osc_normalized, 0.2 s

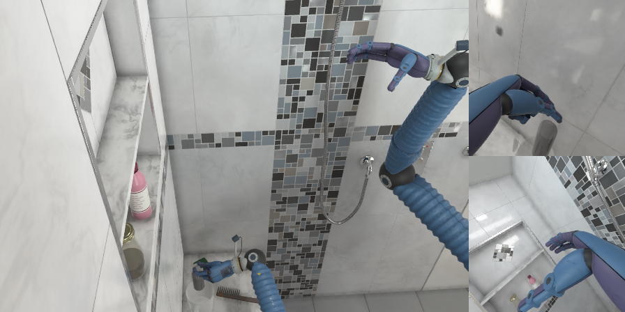R 600 -125 1723, 30 95 -6, 94 -29 18, 116, tips 15 -27 139, 23 111 142, 6 111 142, -11 112 137. L 1007 137 792, 86 18 -47, 12 -98 -17, 7, tips 18 -25 144, 16 -57 142, 6 -38 68, -10 -36 58. Camera 244 771 2263, 50 -56 -67, -75 -66 -1

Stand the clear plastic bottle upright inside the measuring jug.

[0.000, 0.000, 0.000, 0.000, 0.000, 0.000, -1.00, 0.000, 0.000, 0.000, 0.000, 0.000, 0.000, 0.000, 0.000, 0.000, 0.000, 0.000, 0.000, 0.000, 0.003, 0.004, 0.000, 0.000, 0.000, 1.00, 0.000, 0.000, 0.000, 0.000, 0.000, 0.000, 0.000, 0.000, 0.000, 0.000, 0.000, 0.000]
